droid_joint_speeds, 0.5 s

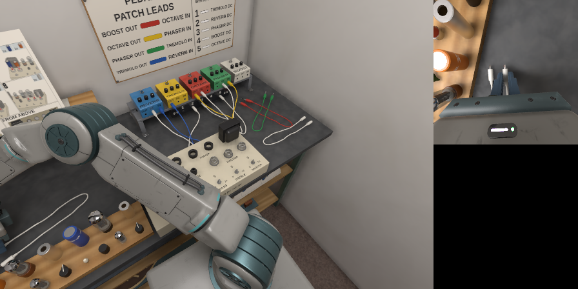R joints -30 57 36 73 -16 46 -53, 435 555 30, -13 32 -94, 92 38 0, 11. Torso joints 518. Base. Head -30 50. Camera -9 112 665, 56 -32 -76, -50 -87 0

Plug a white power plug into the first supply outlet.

[0.30, -0.29, -0.01, 0.18, 0.13, 0.04, 0.12, 1.00, 0.000, 0.000, 0.000, 0.000, 0.00, 0.00]
